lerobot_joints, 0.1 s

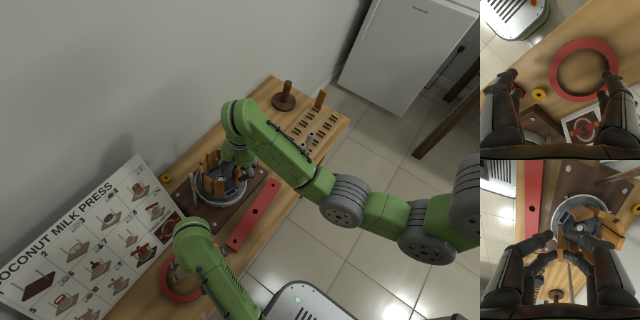R joints -8 2 62 55 104 163 95, 540 -142 176, 1 -3 -100, 95 31 0, 18, tips 18 -17 146, 18 17 147, -18 10 144, -18 -10 144. L joints -12 -3 29 89 116 152 3, 462 114 63, 0 0 -100, 58 81 0, 126, tips 18 74 147, 18 -74 146, -18 -74 147, -18 74 146. Torso joints 698. Base. Camera 293 222 928, 30 -45 -84, -78 -62 5
{"right_j1.pos": -8.1, "right_j2.pos": 2.2, "right_j3.pos": 61.6, "right_j4.pos": 54.6, "right_j5.pos": 104.0, "right_j6.pos": 163.3, "right_j7.pos": 95.2, "right_grip.pos": 14, "right_thumb_x.pos": 18.4, "right_thumb_y.pos": -16.9, "right_thumb_z.pos": 146.3, "right_index_x.pos": 18.4, "right_index_y.pos": 16.9, "right_index_z.pos": 146.6, "right_middle_x.pos": -18.4, "right_middle_y.pos": 10.5, "right_middle_z.pos": 144.1, "right_ring_x.pos": -18.4, "right_ring_y.pos": -10.3, "right_ring_z.pos": 144.0, "left_j1.pos": -12.4, "left_j2.pos": -3.2, "left_j3.pos": 29.1, "left_j4.pos": 88.7, "left_j5.pos": 116.2, "left_j6.pos": 152.5, "left_j7.pos": 2.8, "left_grip.pos": 100, "left_thumb_x.pos": 18.3, "left_thumb_y.pos": 73.8, "left_thumb_z.pos": 146.6, "left_index_x.pos": 18.4, "left_index_y.pos": -74.3, "left_index_z.pos": 146.3, "left_middle_x.pos": -18.4, "left_middle_y.pos": -74.3, "left_middle_z.pos": 146.7, "left_ring_x.pos": -18.4, "left_ring_y.pos": 74.1, "left_ring_z.pos": 146.3, "t1.pos": 698.5, "forward.pos": 0.0, "left.pos": 0.0, "turn_left.pos": 0.0}

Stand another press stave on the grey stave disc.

{"right_j1.pos": -8.0, "right_j2.pos": 2.1, "right_j3.pos": 60.5, "right_j4.pos": 55.6, "right_j5.pos": 104.5, "right_j6.pos": 162.8, "right_j7.pos": 95.5, "right_grip.pos": 14, "right_thumb_x.pos": 18.4, "right_thumb_y.pos": -17.0, "right_thumb_z.pos": 146.3, "right_index_x.pos": 18.4, "right_index_y.pos": 17.2, "right_index_z.pos": 146.7, "right_middle_x.pos": -18.4, "right_middle_y.pos": -5.1, "right_middle_z.pos": 136.5, "right_ring_x.pos": -18.4, "right_ring_y.pos": 5.3, "right_ring_z.pos": 136.4, "left_j1.pos": -12.4, "left_j2.pos": -3.2, "left_j3.pos": 29.1, "left_j4.pos": 88.7, "left_j5.pos": 116.2, "left_j6.pos": 152.5, "left_j7.pos": 2.8, "left_grip.pos": 100, "left_thumb_x.pos": 18.3, "left_thumb_y.pos": 74.1, "left_thumb_z.pos": 146.7, "left_index_x.pos": 18.4, "left_index_y.pos": -74.3, "left_index_z.pos": 146.2, "left_middle_x.pos": -18.4, "left_middle_y.pos": -74.1, "left_middle_z.pos": 146.1, "left_ring_x.pos": -18.4, "left_ring_y.pos": 74.2, "left_ring_z.pos": 146.2, "t1.pos": 698.5, "forward.pos": -0.1, "left.pos": 0.0, "turn_left.pos": 0.0}
